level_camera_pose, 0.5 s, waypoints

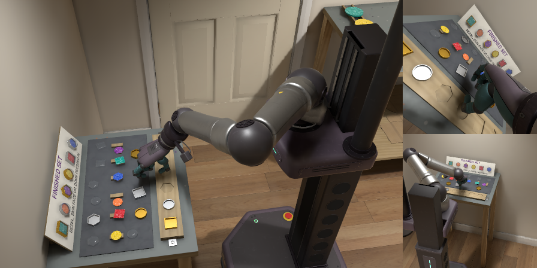R -166 1037 871, -4 100 9, -94 -1 -33, 24, tips 16 20 107, 16 74 108, 6 43 74, -10 42 64, -21 38 58. Base. Camera 1917, -1 70 71, 100 1 0
R459759468496600509406499467024t500500500i500500500m500500500r500500500l500500500 B500500500

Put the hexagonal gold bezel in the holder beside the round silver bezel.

R441761499500600500400500490024i499500500r500499501l500500501
